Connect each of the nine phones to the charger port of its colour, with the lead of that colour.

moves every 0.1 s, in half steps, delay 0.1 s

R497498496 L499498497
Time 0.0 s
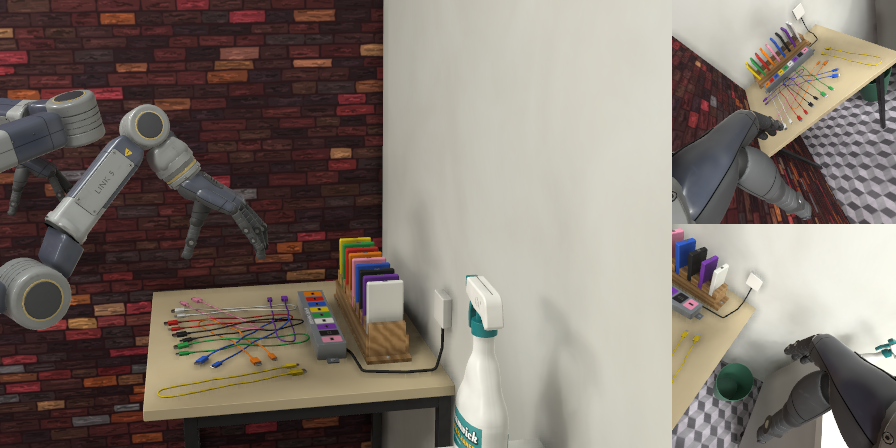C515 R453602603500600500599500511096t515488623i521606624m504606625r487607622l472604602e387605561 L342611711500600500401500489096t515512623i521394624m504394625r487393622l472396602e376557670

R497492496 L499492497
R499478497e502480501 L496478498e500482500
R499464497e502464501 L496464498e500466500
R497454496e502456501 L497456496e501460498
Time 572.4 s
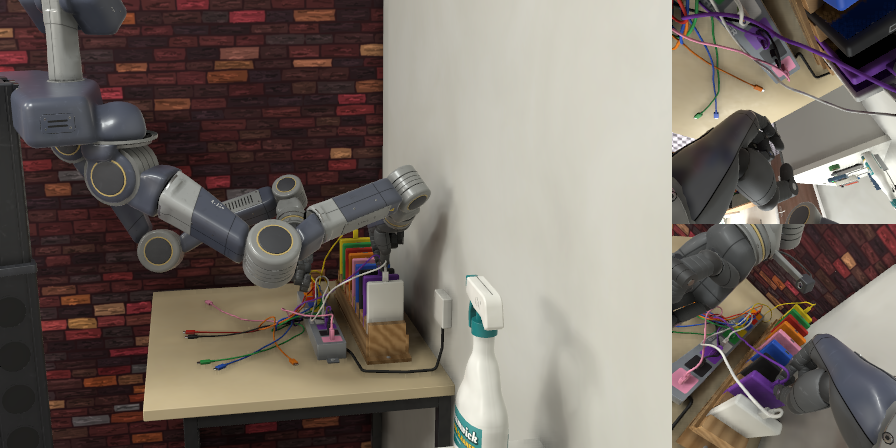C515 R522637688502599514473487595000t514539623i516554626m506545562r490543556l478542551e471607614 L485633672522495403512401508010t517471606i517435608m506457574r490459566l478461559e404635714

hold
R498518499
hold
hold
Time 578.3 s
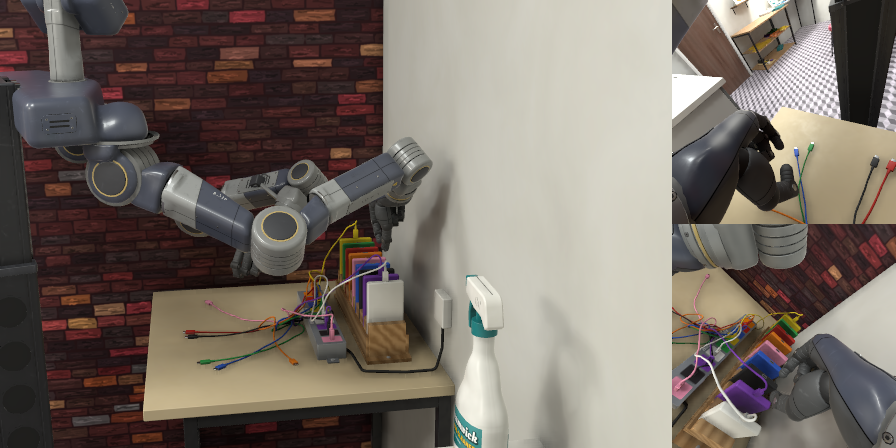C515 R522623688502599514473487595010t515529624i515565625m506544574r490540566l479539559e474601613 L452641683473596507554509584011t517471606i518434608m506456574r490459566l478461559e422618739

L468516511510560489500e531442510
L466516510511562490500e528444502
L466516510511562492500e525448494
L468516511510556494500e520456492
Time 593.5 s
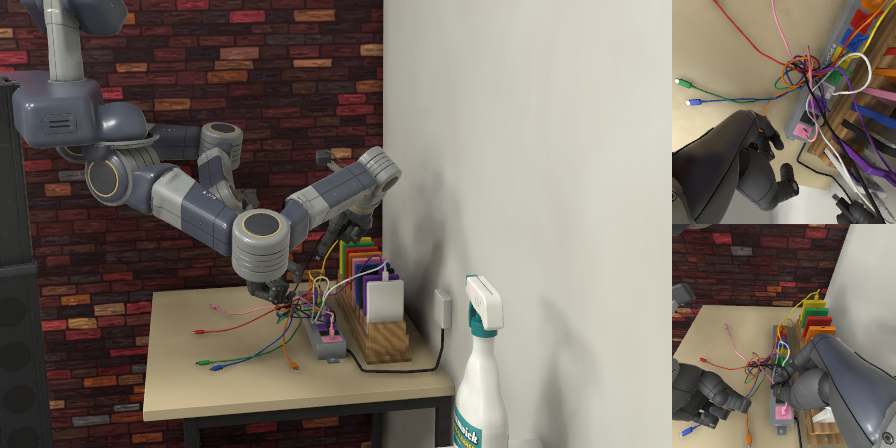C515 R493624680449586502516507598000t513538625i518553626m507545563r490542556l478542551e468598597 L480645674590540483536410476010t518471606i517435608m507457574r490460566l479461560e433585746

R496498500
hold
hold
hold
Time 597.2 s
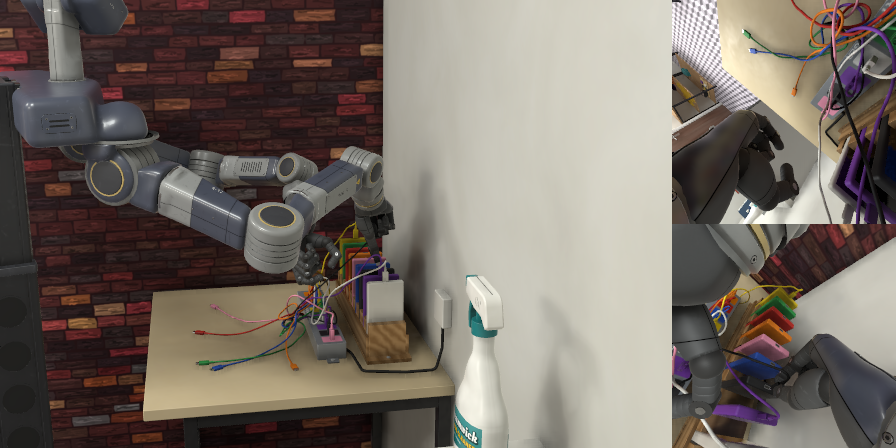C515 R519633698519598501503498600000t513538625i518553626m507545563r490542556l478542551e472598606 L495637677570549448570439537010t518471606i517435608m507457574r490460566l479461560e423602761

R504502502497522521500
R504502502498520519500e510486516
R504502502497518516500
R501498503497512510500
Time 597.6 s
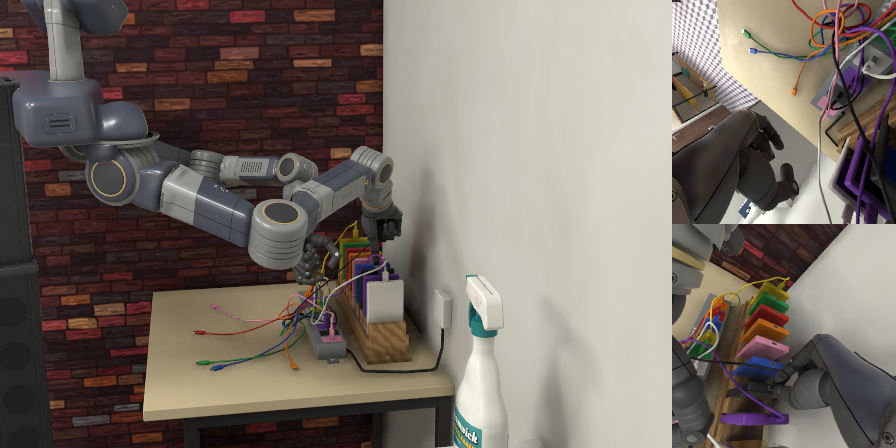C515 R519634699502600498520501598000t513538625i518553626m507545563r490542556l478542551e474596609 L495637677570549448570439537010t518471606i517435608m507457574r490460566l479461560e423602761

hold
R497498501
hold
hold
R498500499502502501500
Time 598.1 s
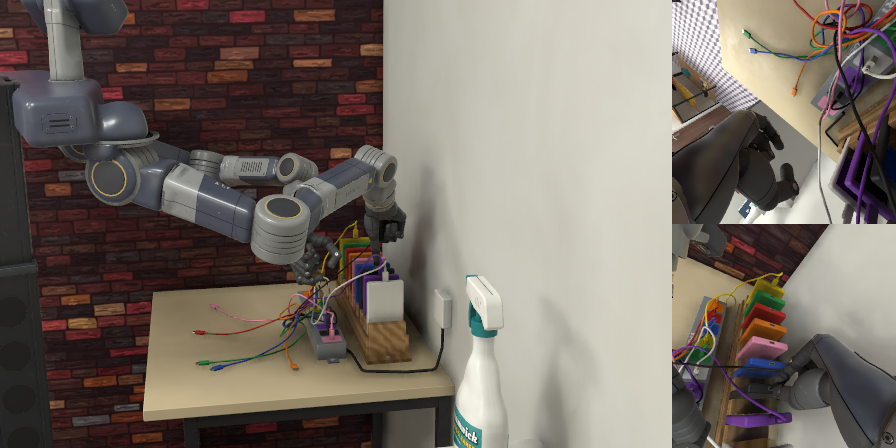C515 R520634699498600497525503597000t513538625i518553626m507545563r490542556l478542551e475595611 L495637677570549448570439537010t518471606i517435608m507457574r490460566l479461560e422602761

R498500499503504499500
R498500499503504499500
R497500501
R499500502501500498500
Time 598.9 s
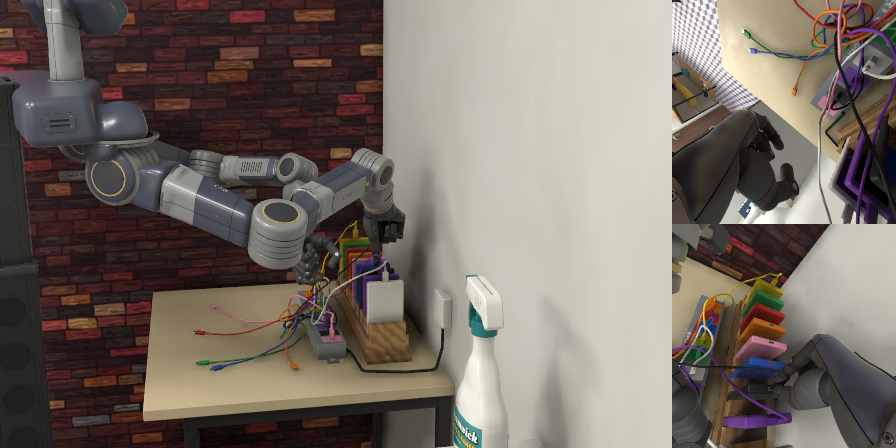C515 R520635699502600500525500597000t513538625i518553626m507545563r490542556l478542551e474597609 L495637677570549448570439537010t518471606i517435608m507457574r490460566l479461560e422602761

R496502500500516491500
R496502500501510494500
R497502501502496496500
hold
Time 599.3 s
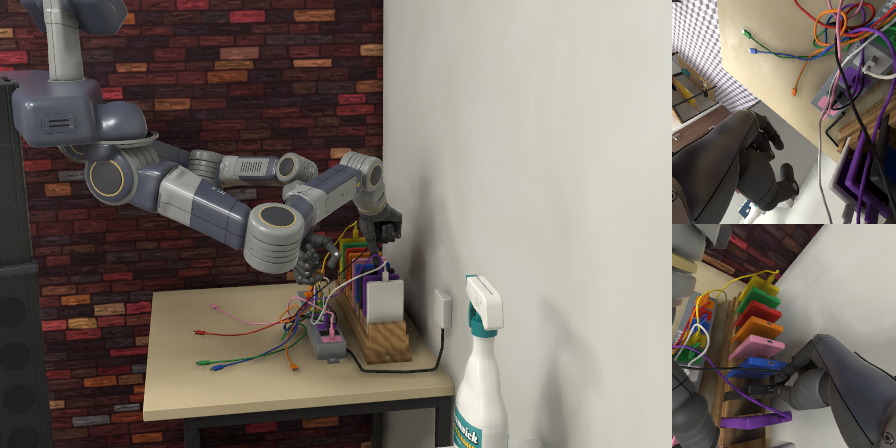C515 R519635698508600500530497595000t512538625i518553626m507545563r490542556l478542551e472598606 L495637677570549448570439537010t518471606i517435608m507457574r490460566l479461560e422602761

R497502501
hold
hold
R498502499502486501500
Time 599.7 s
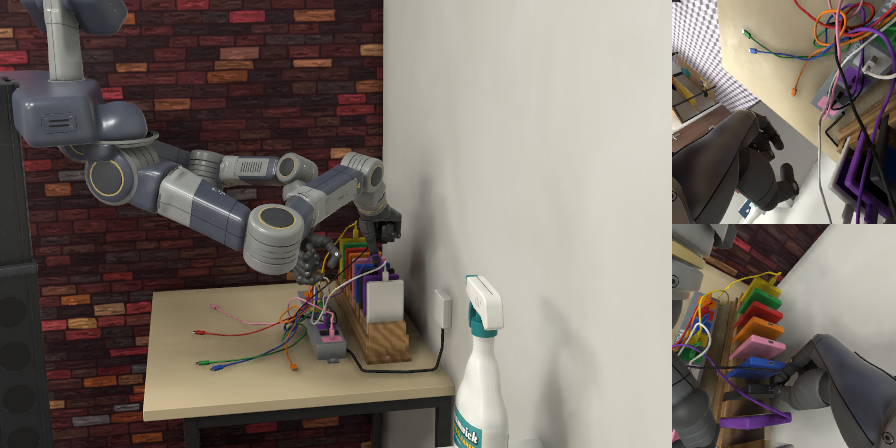C515 R519635699508600501528497596000t512538625i518553626m507545563r490542556l478542551e472598606 L495637677570549448570439537010t518471606i517435608m507457574r490460566l479461560e423602761

R500502500504474502500t503513496i500488496
R500502500504468502500t503511497i499490497
R500502500504468500500t503510497i500492497m500500501r500500501e505502513
R500502500506468501500t503510498m500500502r500500502l501499501
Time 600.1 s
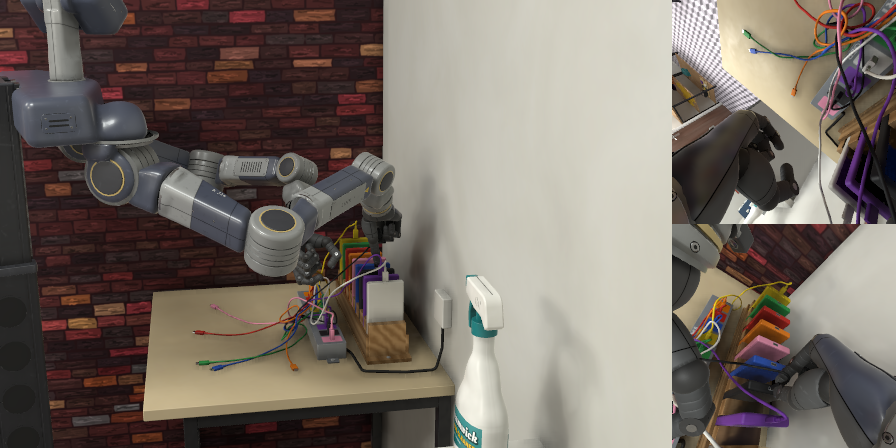C515 R519635699507600505510495599000t512537625i516553626m507545563r490542556l478542551e472600608 L495637677570549448570439537010t518471606i517435608m507457574r490460566l479461560e422602761

R500500500505468503500t503509497i501494498m500499503r500499503l501499502
R500500500504468502500t503510497m500499504r500499503l501499503
R502502501504470500500t502512497i500495498r500499503
R499500502504480500500t502512498m500500503l500499502
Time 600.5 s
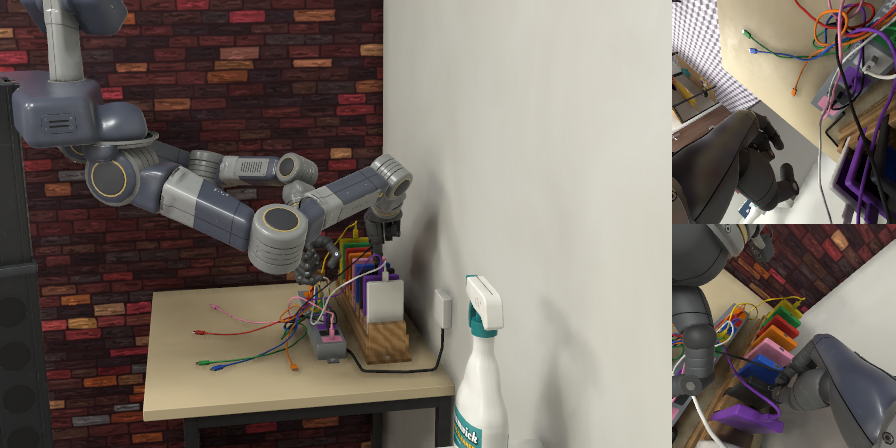C515 R520635699504599509487491599000t514535626i517552626m507544567r490541559l479540554e474600612 L495637677570549448570439537010t518471606i517435608m507457574r490460566l479461560e423602761

Rr500500502
Rm500500502l500500502
hold
Rt501514497i501493498
R498502504500506500500t502515496i502492497m500500499l501500499
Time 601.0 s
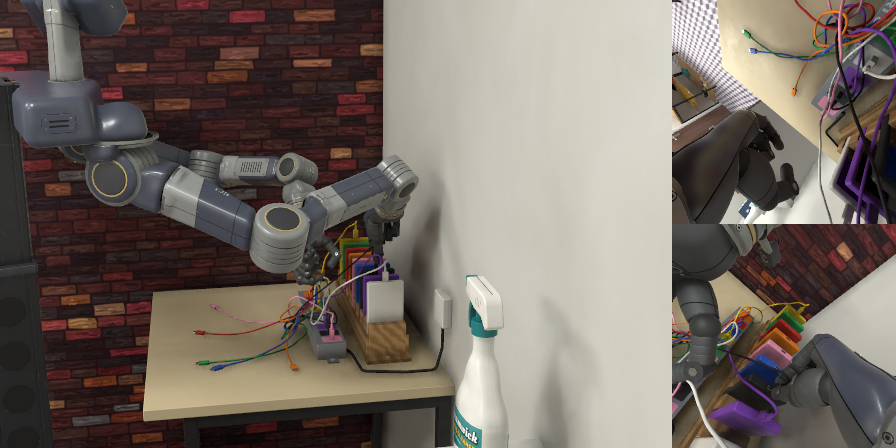C515 R520635699503599511481490598000t514535627i517552626m507544570r490541562l478540556e474600613 L495637677570549448570439537010t518471606i517435608m507457574r490460566l479461560e423602761

R500502504500512500500m500500498r500500498
R500502504500516500500i502490497l500500498
R498502504500516500500m500500498
R498502504500512500500r500501498
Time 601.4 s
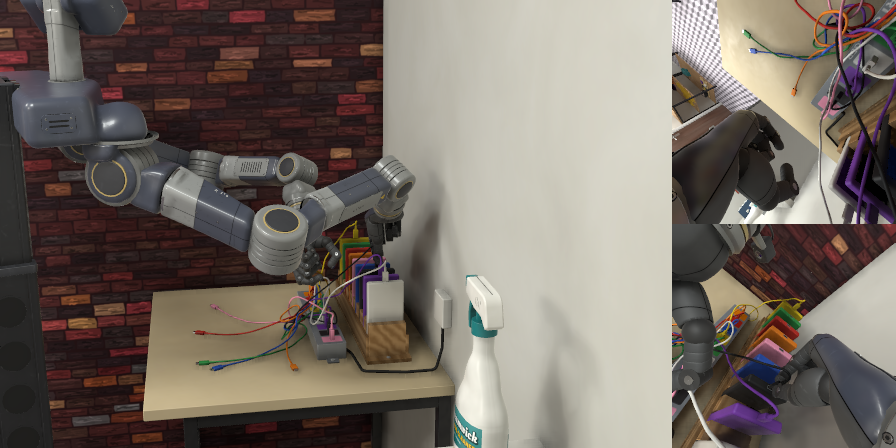C515 R520635699504599510489490599000t514538626i517554626m507544568r490541561l479540555e474601612 L495637677570549448570439537010t518471606i517435608m507457574r490460566l479461560e423602761

R498502504500506500500e501496498
R498504504500500500500
R496504503500494500500
R496504503500494500500
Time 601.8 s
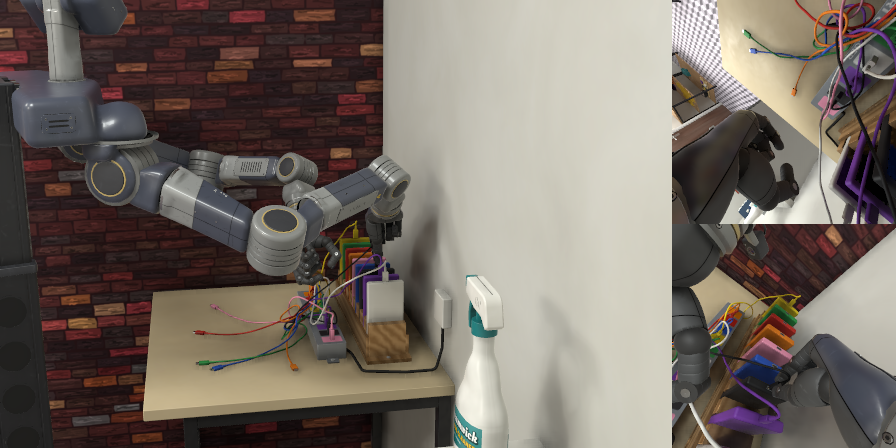C515 R520635699505599510494490599000t514538626i518554626m507544567r490542559l478540554e473600611 L495637677570549448570439537010t518471606i517435608m507457574r490460566l479461560e423602761

hold
hold
R496502503500502500500
R497502501500506500500
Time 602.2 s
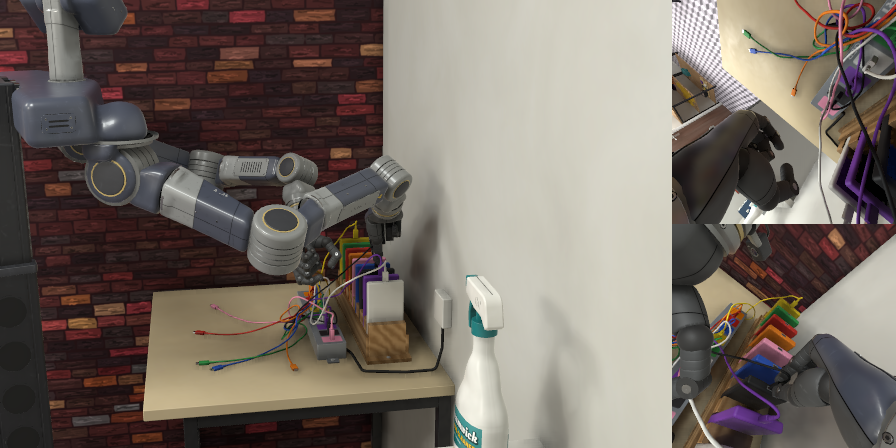C515 R520635699505599510491490599000t514538626i518554626m507544567r490542559l478540554e473600611 L495637677570549448570439537010t518471606i517435608m507457574r490460566l479461560e423602761

R496504500500510500500
R495504502502510501500
R495504502502502501500
R497504501500492500500
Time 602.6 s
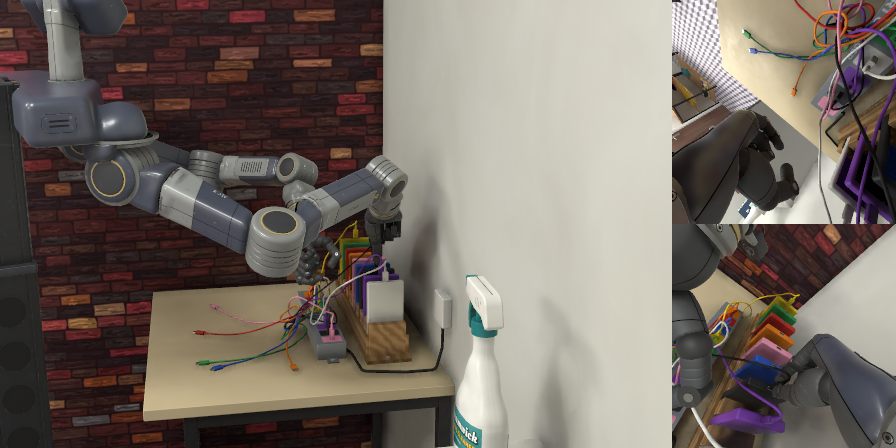C515 R520635699505599510498490599000t513538626i518554626m507544567r490542559l478540554e473601610 L495637677570549448570439537010t518471606i517435608m507457574r490460566l479461560e423602761

hold
hold
hold
Rm500500499l500501499
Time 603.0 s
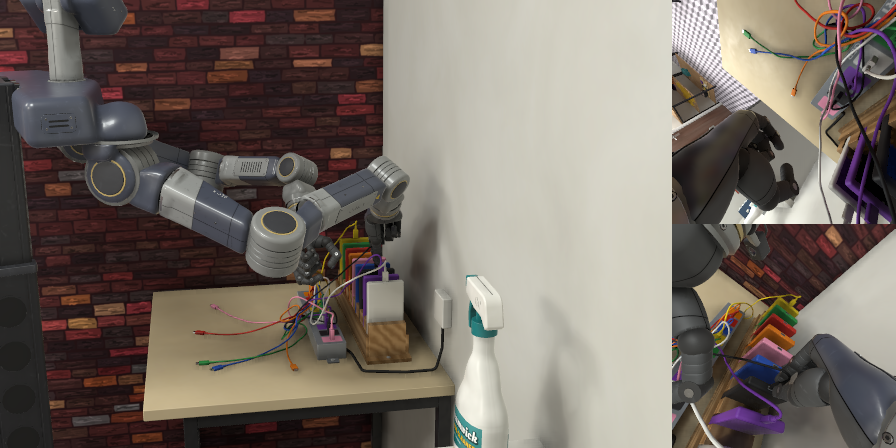C515 R520635699505599510494490599000t513538626i518554626m507544567r490542559l478540554e473601610 L495637677570549448570439537010t518471606i517435608m507457574r490460566l479461560e423602761

Rt502508498i500494498m500500501r500499501l501500501
Rt502500498i499502499m500500505r500498503l500500503
Rt502495498i499507499m500500507r500499503l501499505
Rt501494499i498507499
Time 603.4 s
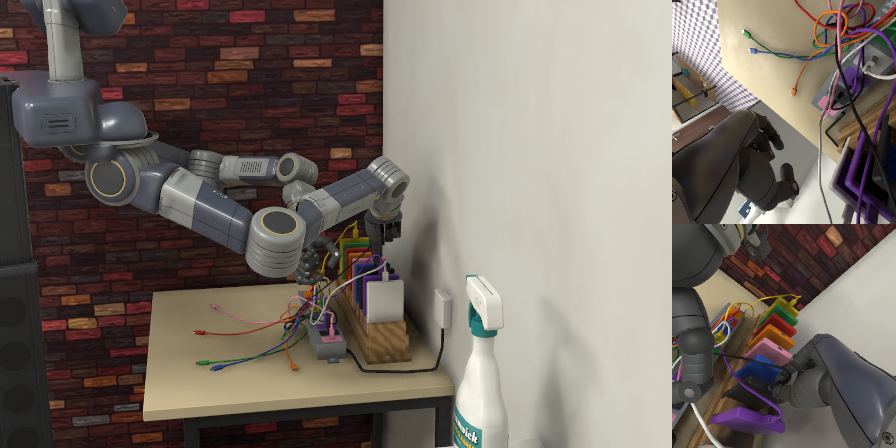C515 R520636699505599510494490599000t514537625i517556626m507544570r490541561l478540556e473601610 L495637677570549448570439537010t518471606i517435608m507457574r490460566l479461560e423602761

Rt501494499i498507499m500500503r500500502l501499503
Rt500497500i499503500r500500502
Rr500500502l500500501
R497496501t500501500i500499500r500500502
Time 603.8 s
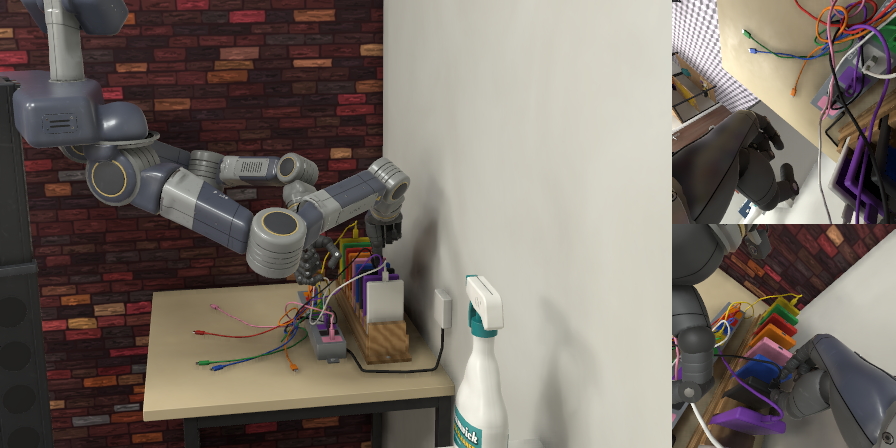C515 R520636699505599510494490599006t515532624i515562625m507544574r490541564l479539559e473601610 L495637677570549448570439537010t518471606i517435608m507457574r490460566l479461560e423602761

Rt500501500i500499500r500500502
R497498501500498500500
R496498500500492496500
R494496499500486491500
R492496498500482491500
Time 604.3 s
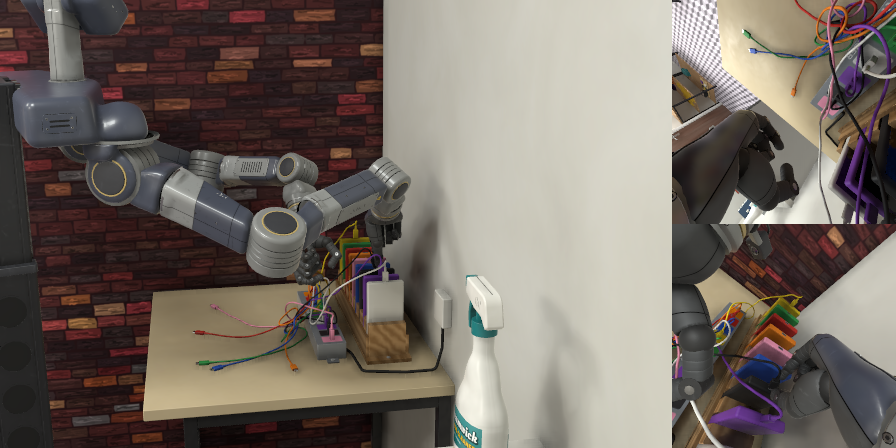C515 R520636699506599510491490599005t515532624i515561625m507544574r490541566l479539560e473601611 L495637677570549448570439537010t518471606i517435608m507457574r490460566l479461560e423602761

R492496498502482492500
R496498500501488494500
hold
hold
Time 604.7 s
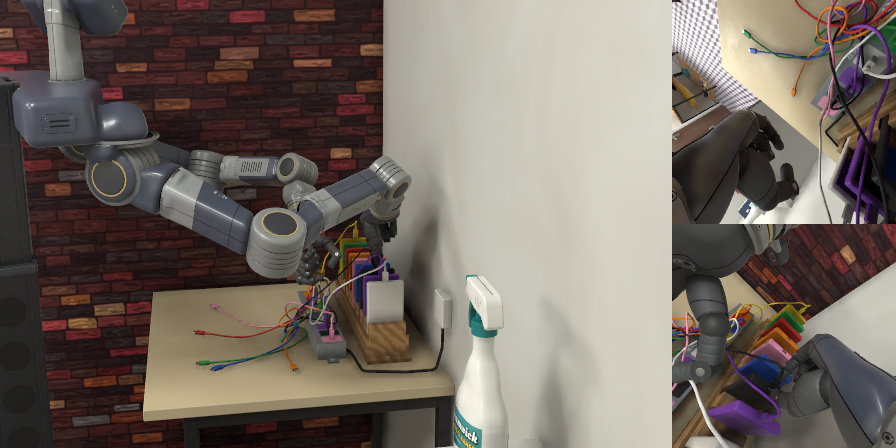C515 R519635699510599512479490597005t515532624i515561625m507544574r490541566l479539560e473601611 L495637677570549448570439537010t518471606i517435608m507457574r490460566l479461560e423602761

hold
R494498499498498490500
R489500499498496481500e496498485
R486500502498496477500
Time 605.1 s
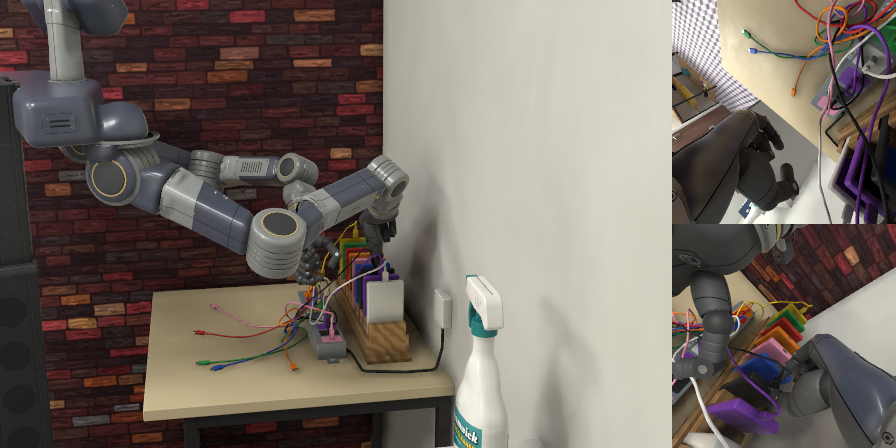C515 R519635698515598511478492597005t515532624i515561625m507544574r490541566l479539560e473601610 L495637677570549448570439537010t518471606i517435608m507457574r490460566l479461560e423602761

R488498501497498479500
R490498502499498488500
hold
R497500501
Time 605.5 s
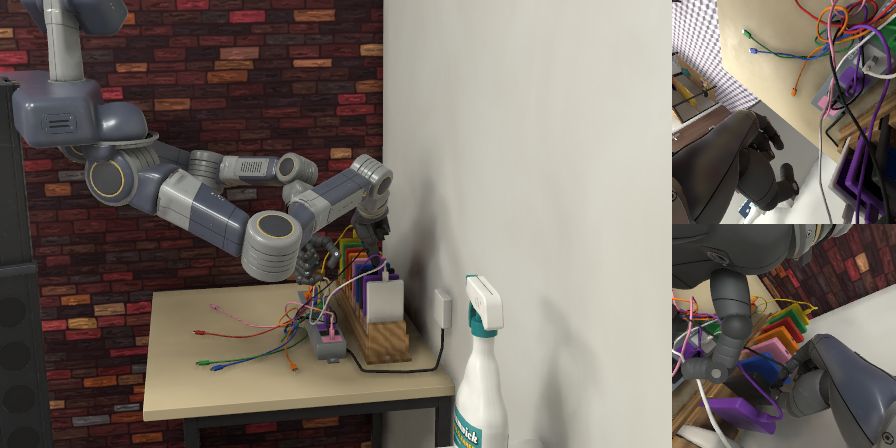C515 R518635698526596510475496597005t515532624i515561625m507544574r490541566l479539560e471601607 L495637677570549448570439537010t518471606i517435608m507457574r490460566l479461560e423602761

hold
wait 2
Rt500505500i501496500
hold
Ri500495500
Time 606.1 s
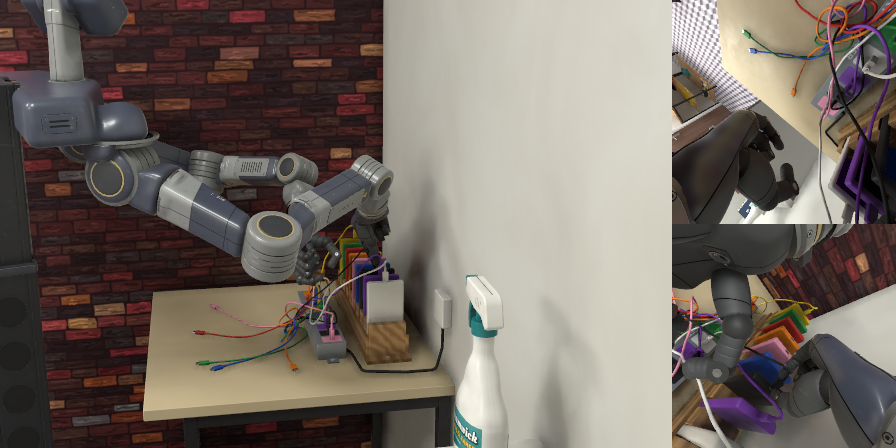C515 R518635698526596511475496597004t515533624i516561625m507544574r490541566l479539560e471602607 L495637677570549448570439537010t518471606i517435608m507457574r490460566l479461560e423602761

Rt500505500i500495500
Ri500495500
Rt500501499i500498499
Rt500505498i501494498m500500499r500500499l500500499
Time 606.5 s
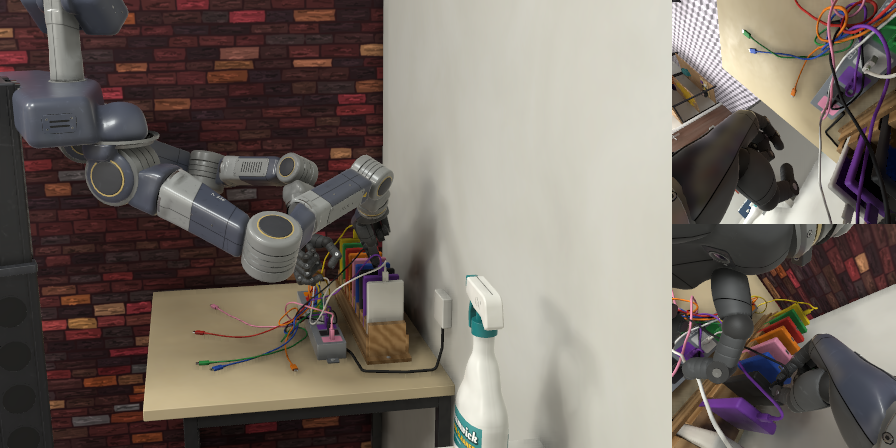C515 R518635698526596511475496597000t515538625i516556626m507544574r490541566l479539560e471602607 L495637677570549448570439537010t518471606i517435608m507457574r490460566l479461560e423602761

Rt501509496i502491496m500500497r500500497l500500497
Rt501510497l501500497
Rt501510497i502490497m500500497r500500497
Rm500500497r500500497l501501498
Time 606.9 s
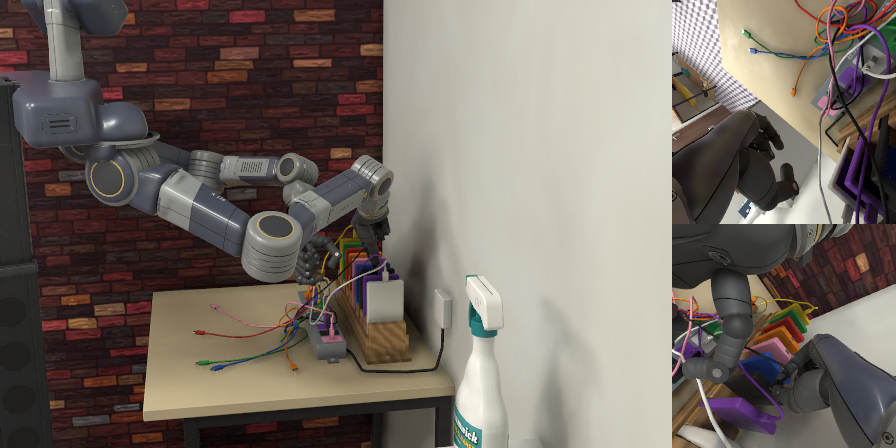C515 R518636698526596511475496597000t515538624i517555625m507544572r490541563l479539557e471602607 L495637677570549448570439537010t518471606i517435608m507457574r490460566l479461560e423602761

Rm500500497l500500498
Rm500500497r500500497l500500498
Rm500500497r500500497l500500498
hold
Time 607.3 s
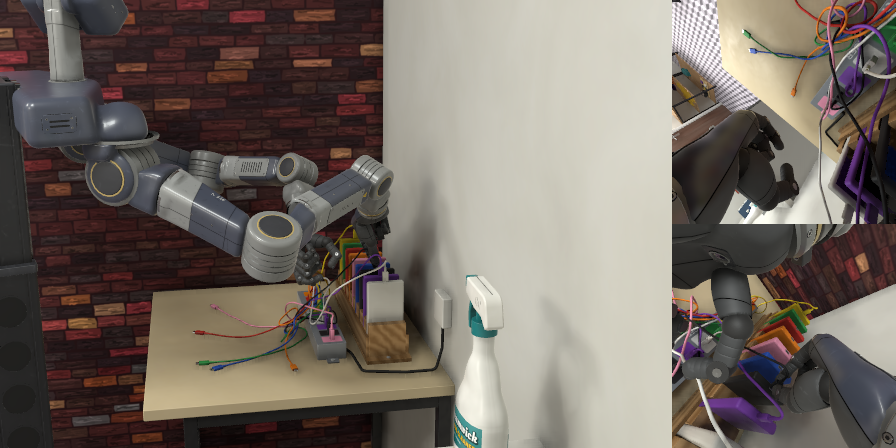C515 R518636698526596511475496597000t515538624i517555626m507544568r490540560l479540555e471602607 L495637677570549448570439537010t518471606i517435608m507457574r490460566l479461560e423602761

Ri501491496m500500497r499501497l500501498
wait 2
Rm500501498r500501499l500501498
R499498502500500504500t501511496i501490496
R504496502502502514500t502511496r500502499
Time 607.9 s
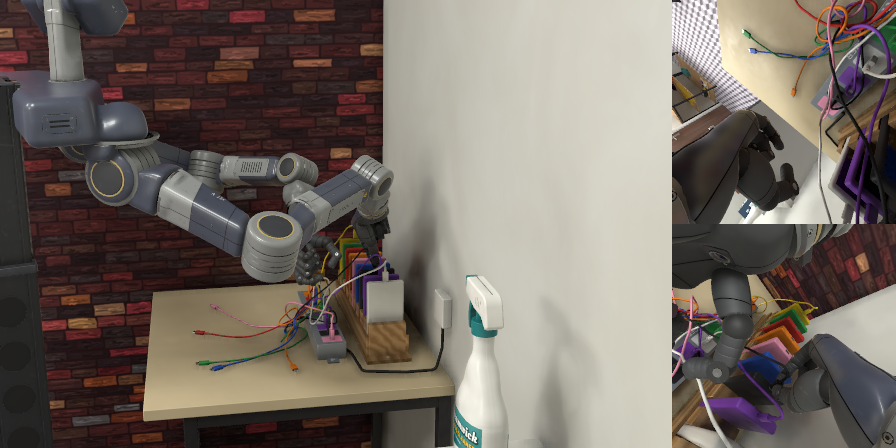C515 R518636698525596511475496597000t515538624i517555625m507544564r490542556l478541551e471602607 L495637677570549448570439537010t518471606i517435608m507457574r490460566l479461560e423602761

R506496501503502521500
R509498500502502523500
R509498500502502523500
R507498499502502523500
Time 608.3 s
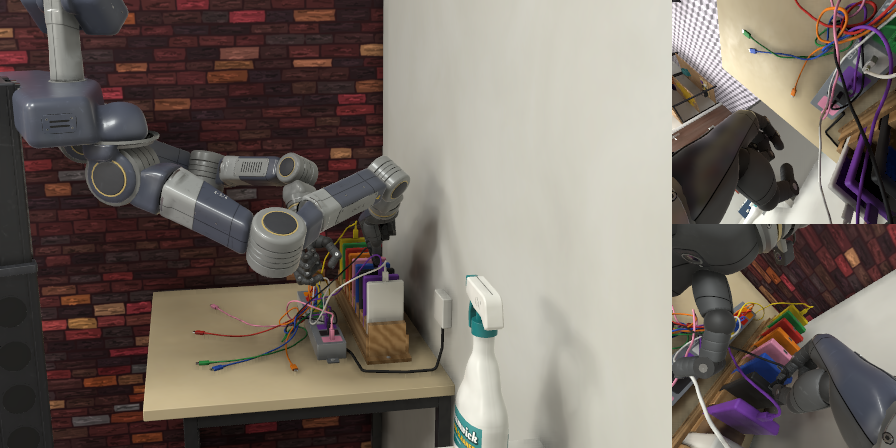C515 R519635698510599512478491597000t516539624i516555625m507545563r490543556l478542551e473601611 L495637677570549448570439537010t518471606i517435608m507457574r490460566l479461560e423602761

R504498500502500519500
hold
hold
hold
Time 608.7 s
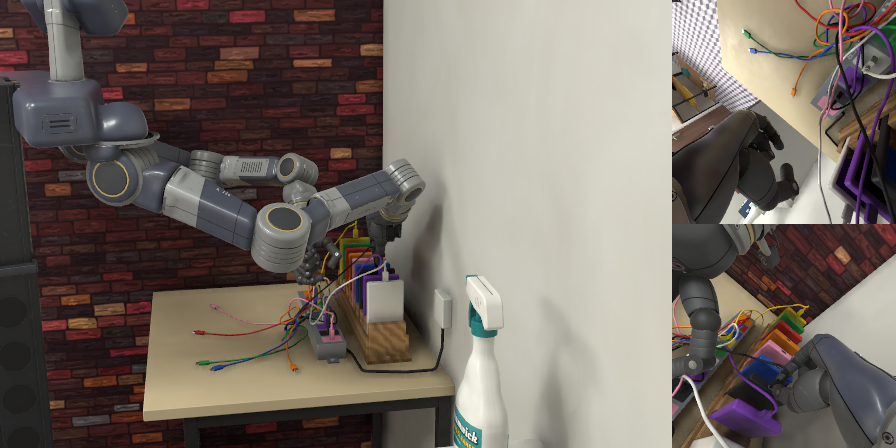C515 R520635698499599513479487597000t516539624i516555625m507545563r490543556l478542551e474600615 L495637677570549448570439537010t518471606i517435608m507457574r490460566l479461560e423602761

R497500501t502515495i503484494
R498502499500496500500t502517494i503483493
R498502499500494500500
R500504500498494499500t502517493
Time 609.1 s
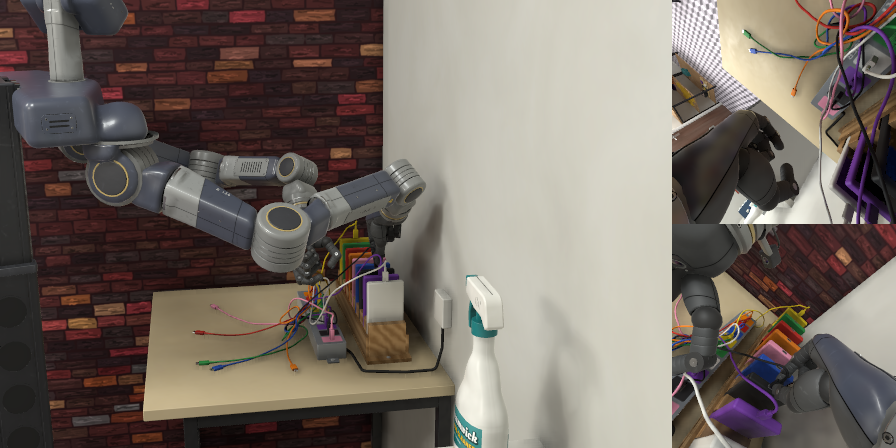C515 R520635698499599513477487596000t516539624i516555625m507545563r490543556l478542551e475600615 L495637677570549448570439537010t518471606i517435608m507457574r490460566l479461560e423602761

hold
R500506500500498500500i503482493
R498506499500498500500
hold
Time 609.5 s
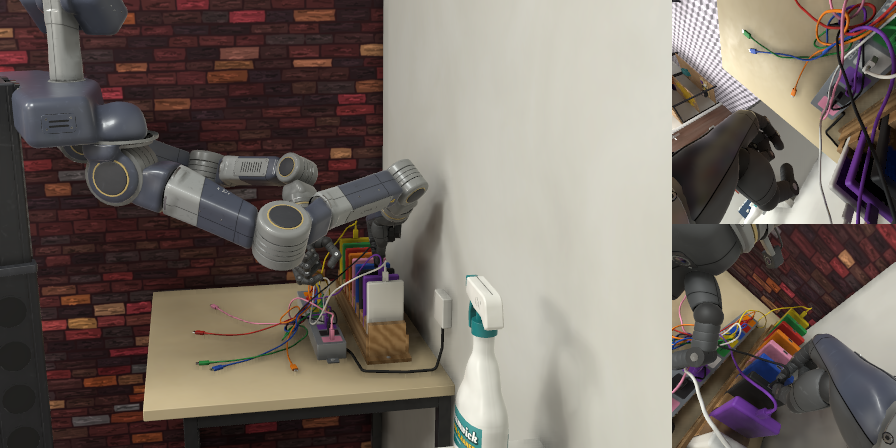C515 R520636698499599513475487596000t516540624i516555625m507545563r490543556l478542551e475600616 L495637677570549448570439537010t518471606i517435608m507457574r490460566l479461560e423602761

hold
hold
Rt502522490i505474487
R499506497500502500500t502524489i505473486
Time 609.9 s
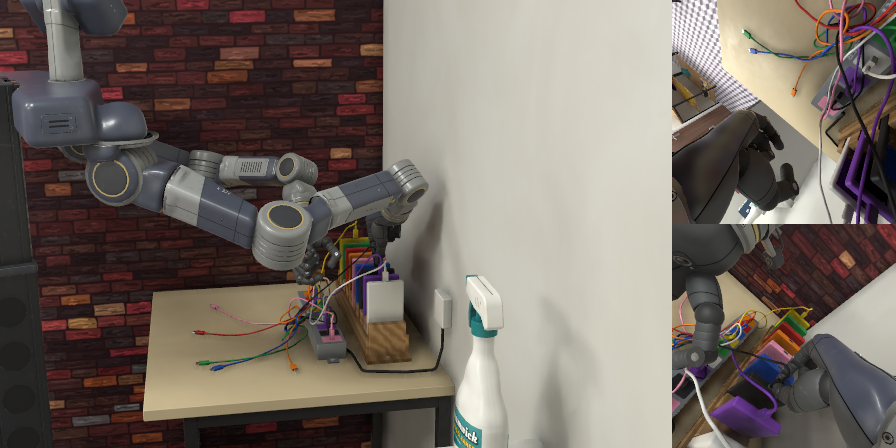C515 R520636698499599513474487596000t516540623i516555626m507545563r490543556l478542551e475600616 L495637677570549448570439537010t518471606i517435608m507457574r490460566l479461560e423602761

R500508496500504500500
R500508496500504500500i505473486
R500510496502502501500
hold
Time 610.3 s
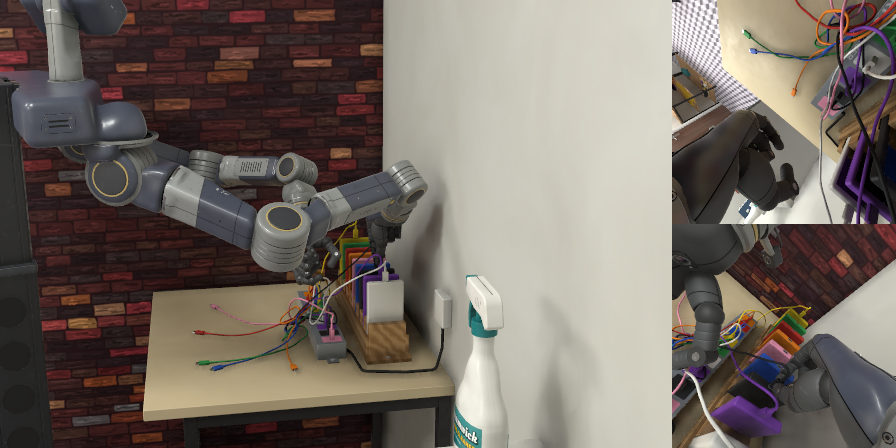C515 R520636698499599514476486596000t516540623i517555625m507545563r490543556l478542551e475600616 L495637677570549448570439537010t518471606i517435608m507457574r490460566l479461560e423602761

R500512496503500499500
R499514497
hold
R501512498
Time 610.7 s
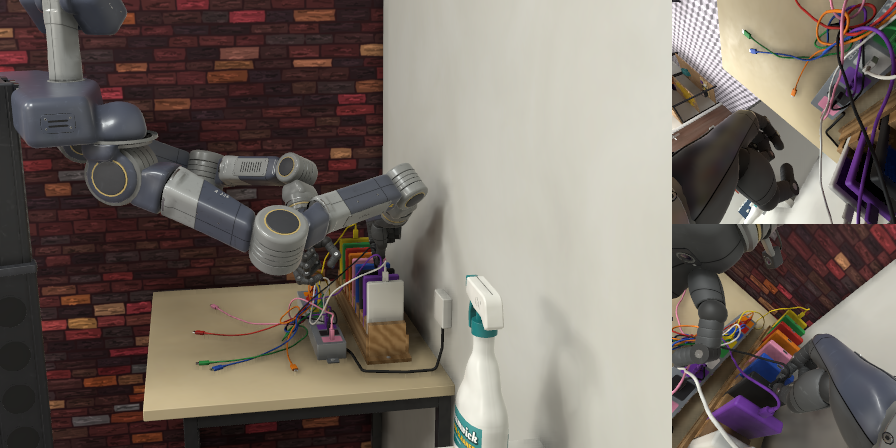C515 R520636698499599517476484596000t516540623i516555625m507545563r490543556l478542551e474601615 L495637677570549448570439537010t518471606i517435608m507457574r490460566l479461560e423602761

hold
hold
R501512498
R499512497t503526488i506471484
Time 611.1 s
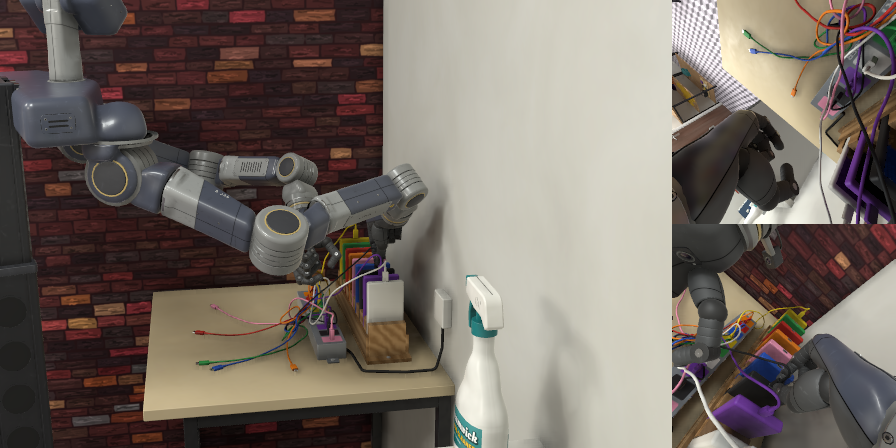C515 R520636698499599516476484596000t516540623i516555625m507545563r490543556l478542551e474602615 L495637677570549448570439537010t518471606i517435608m507457574r490460566l479461560e423602761

R501514498498500504500i506470484
R501514498
R498512499499500497500e499500497
R497514496500502491500e495504487
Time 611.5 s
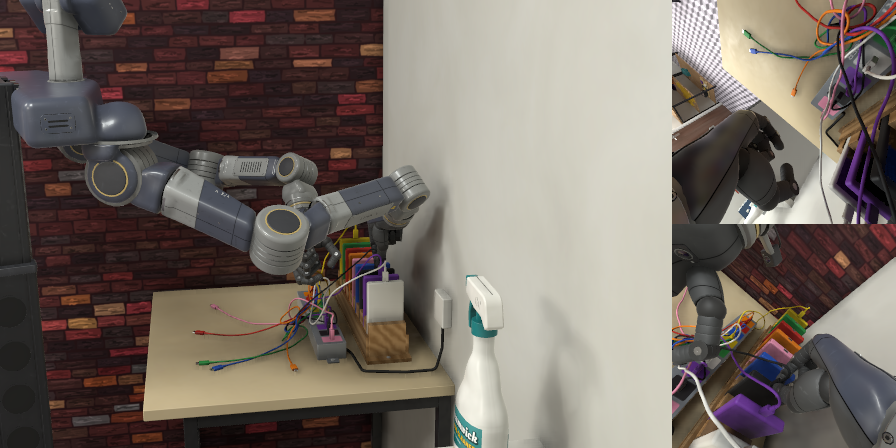C515 R521637698498599516476483596000t516540623i516555625m507545563r490543556l478542551e474602616 L495637677570549448570439537010t518471606i517435608m507457574r490460566l479461560e423602761

R500514496499502497500
R502514496497500505500
R501516498t503528486i506471484
R501516498498500499500
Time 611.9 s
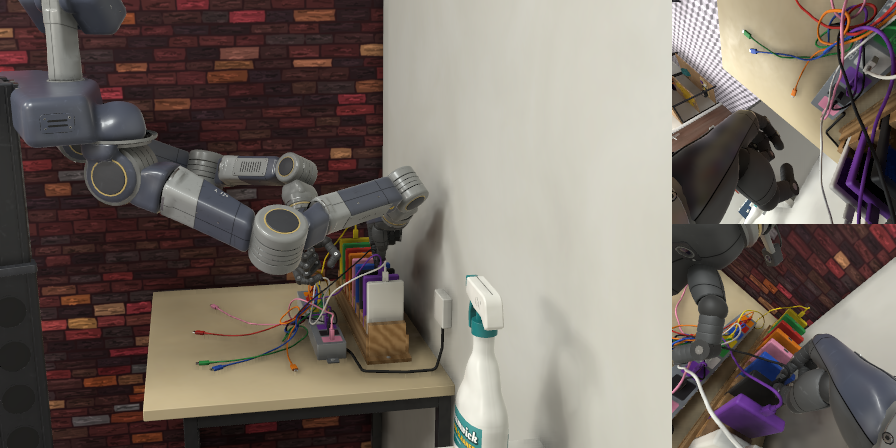C515 R520637698498599517476483596000t516540623i516555625m507545563r490543556l478542551e474601615 L495637677570549448570439537010t518471606i517435608m507457574r490460566l479461560e423602761

R499516497
R499514497
hold
hold
R500510500t502524489i505473486m500500501r500500501l500500501
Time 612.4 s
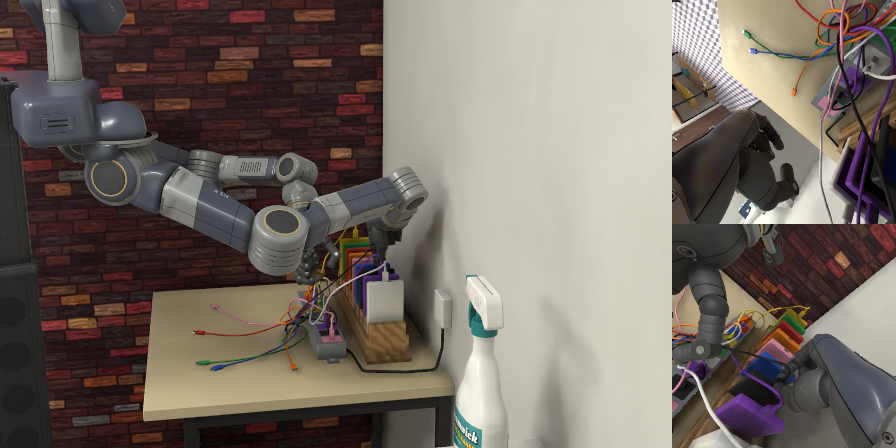C515 R520637698499599517476483596000t516541623i516556625m507545563r490543556l478542551e474601615 L495637677570549448570439537010t518471606i517435608m507457574r490460566l479461560e423602761

R499504502t501511496i503486494m500498503r500499502l501498502
R499502502t500496500i500501499m500500506r500498505l501498505
R497498501498500499500t499490501i498507500m500499506r500498508l501498507
R497496501t499489501i498507500m500500505l500499506
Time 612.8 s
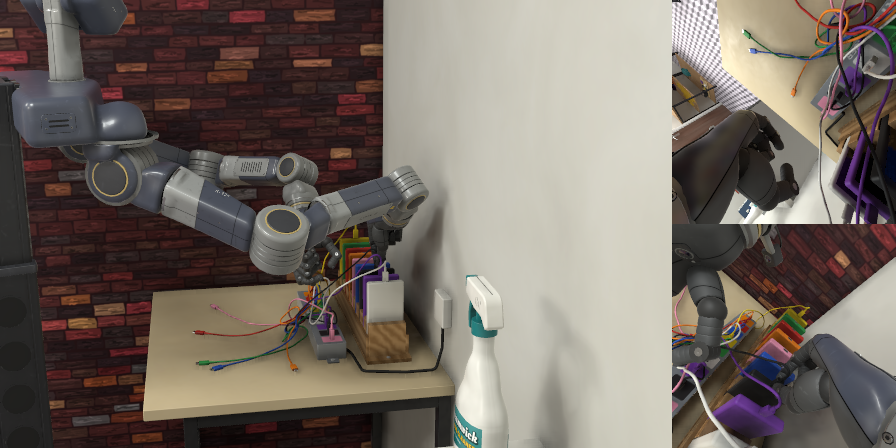C515 R521637698498599516477484596000t516539623i517557625m507544567r490541559l479540554e474601615 L495637677570549448570439537010t518471606i517435608m507457574r490460566l479461560e423602761

R497494501t498491501i498507500r500499505
R495494502t499496501i499502500m499500502r500500502l500500502
Rm499500502
Rt500501500i500499500m500500502r500500501
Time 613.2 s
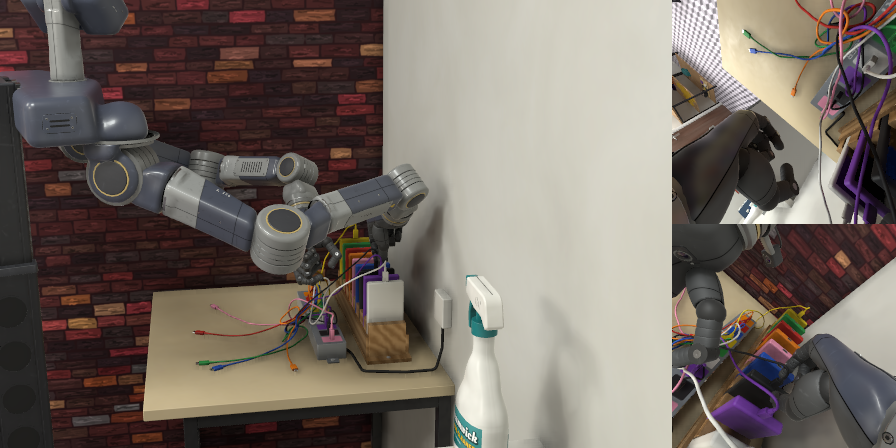C515 R521636698499599516476484596009t514529625i515564625m506544571r490540565l478539559e474601615 L495637677570549448570439537010t518471606i517435608m507457574r490460566l479461560e423602761

Rt501502500m500500502
Rt501500500i500501500m500500502
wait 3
R497494501
R497480501
R496462500
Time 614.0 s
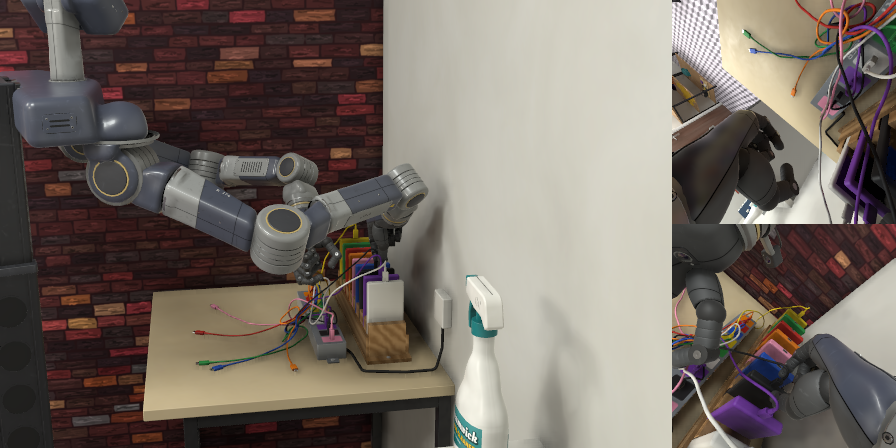C515 R521636698499599516476484596009t515529625i515564625m506543574r490540566l478539560e474601615 L495637677570549448570439537010t518471606i517435608m507457574r490460566l479461560e423602761

R496444500
R496436500e513464502 L496498500500502500500
R490448497496508505500 L486498498505506503500
R484468492491520509500 L474500494514512507500
